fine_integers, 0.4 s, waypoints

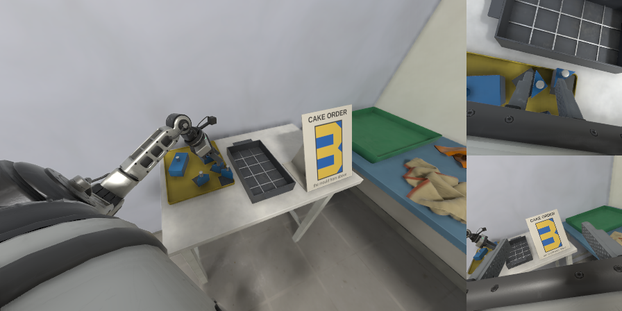R 329 -321 432, 80 60 -7, 60 -80 2, 110. L 459 358 99, 45 -31 -84, -57 -82 0, 36. Head 34 42. Camera 109 47 524, 62 42 -67, 56 -83 0
32912,-32085,43243,-19216,-6651,-18038,11000,45921,35778,9942,27250,-8603,8129,3600,5933,7339

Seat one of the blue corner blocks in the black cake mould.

32906,-32095,43242,-19214,-6650,-18037,11000,46141,35925,6571,27243,-8594,8138,3600,5905,7340
